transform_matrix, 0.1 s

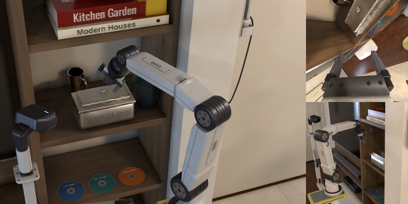R 479 158 292, 52 23 -82, -53 -66 -53, 68. Camera -862 529 1278, 73 -30 -61, -35 -94 4
matrix: 0.664 -0.533 0.524 0.479 -0.713 -0.663 0.229 0.158 0.226 -0.526 -0.820 0.292; gripper: 0.068

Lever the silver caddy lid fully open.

matrix: 0.553 -0.559 0.618 0.502 -0.807 -0.544 0.230 0.150 0.207 -0.626 -0.752 0.251
